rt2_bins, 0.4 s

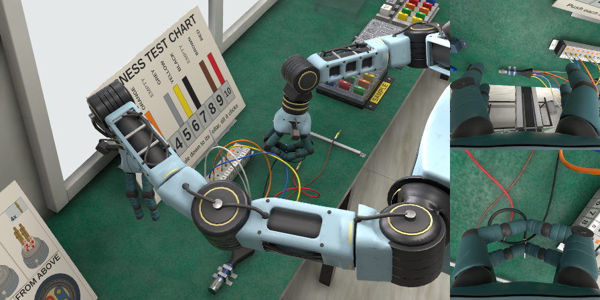R 435 -140 47, -5 22 -97, 87 49 7, 0, tips 19 -4 110, 19 7 110, -19 5 108, -19 -6 108. L 561 182 172, -31 -14 -94, 21 -97 8, 112, tips 19 66 131, 19 -66 131, -19 -66 131, -19 66 131. Base. Camera 16 854 1121, 36 -61 -70, -85 -52 1

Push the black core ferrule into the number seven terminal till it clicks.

0 135 130 134 145 131 120 255 128 129 127 128 126 126 128 126 126 128 130 126 128 128 128 128 128 128 0 128 128 128 128 128 128 128 128 128 128 128 128 128 128 128
